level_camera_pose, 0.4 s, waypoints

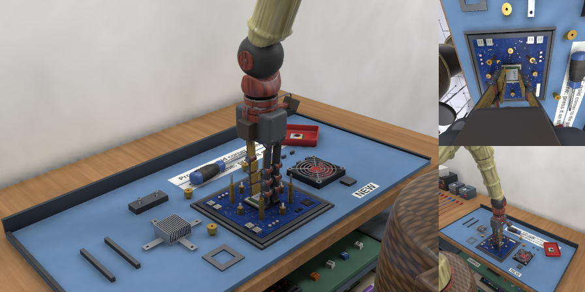R 60 545 917, 0 100 1, -66 -1 75, 29. Camera 596, -2 43 90, 100 4 0
R515636479500600501434499575029

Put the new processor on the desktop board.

R515637479499600501434499575039
